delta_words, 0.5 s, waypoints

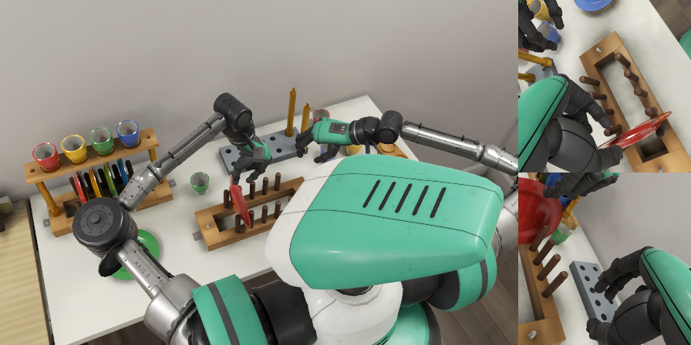R 145 961 786, -33 94 11, -90 -35 27, 30, tips 15 24 124, 23 69 126, 6 69 126, -10 40 66, -21 39 59. L -19 929 685, -36 91 -19, -81 -40 -43, 13, tips 15 -25 125, 15 -62 125, 6 -44 71, -10 -39 63, -21 -39 57. Base. Camera 1946, 1 80 60, 100 -2 0

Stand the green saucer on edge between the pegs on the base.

R right 0 close 1t500500500i500500500m500500500r500500500l500500500 L right 5 up 17 away 2 close 5t500495500i500499500m500501503r500499502l500500502 B500500500
